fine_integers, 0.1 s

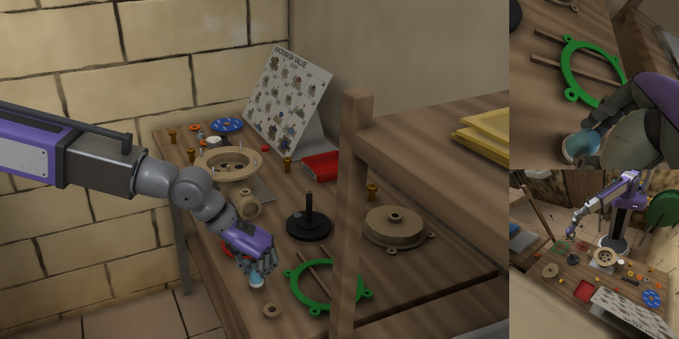R 559 -446 50, 0 0 -100, 73 -68 0, 21, tips 15 27 122, 24 63 123, 6 63 123, -8 31 78, -18 32 70. Base. Camera 170 -1062 694, 47 73 -49, 83 -56 -4
55877,-44633,5010,28766,12577,-11,2101,1512,2708,12158,2381,6315,12290,615,6301,12311,-835,3120,7799,-1787,3220,6990,0,0,0

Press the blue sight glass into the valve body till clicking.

55840,-44627,5222,28769,12577,-11,494,1696,4494,11678,2206,5496,12107,612,5696,12055,-836,3019,7419,-1661,3127,6661,7,-1,-2
